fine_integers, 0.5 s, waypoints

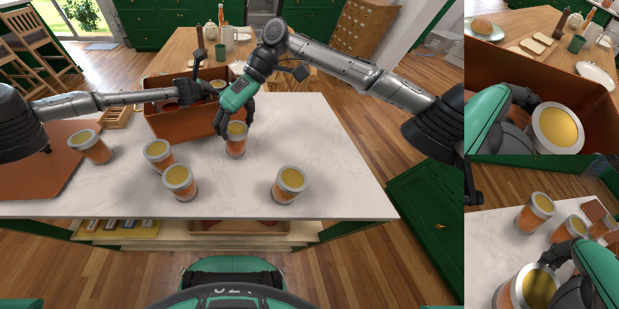R 475 -10 114, -1 0 -100, -51 86 0, 62, tips 15 8 124, 24 86 126, 6 85 126, -10 43 56, -22 42 51. L 737 65 78, 50 -67 -55, -76 -64 8, 79, tips 16 0 125, 23 -94 126, 6 -94 125, -10 -40 64, -21 -39 58. Base. Head 0 43. Camera 151 0 416, 61 0 -79, 0 -100 0
47499,-1049,11367,8208,-30250,-26,6183,1486,833,12447,2371,8565,12570,584,8466,12556,-1000,4333,5573,-2208,4238,5083,73706,6545,7850,22139,-9700,11402,7893,1554,33,12469,2318,-9356,12563,614,-9362,12516,-988,-4038,6408,-2133,-3930,5799,0,0,0,15,7517

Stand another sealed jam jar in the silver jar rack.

48039,-950,13727,7146,-30516,-32,4727,1623,4039,11861,2225,6960,12436,597,6832,12242,-1012,4356,5560,-2173,4238,5074,72745,7761,10990,22141,-9699,11407,7813,1454,-64,12469,2314,-9378,12560,612,-9378,12519,-987,-4037,6587,-2081,-3886,5953,-7,-5,2,16,7514
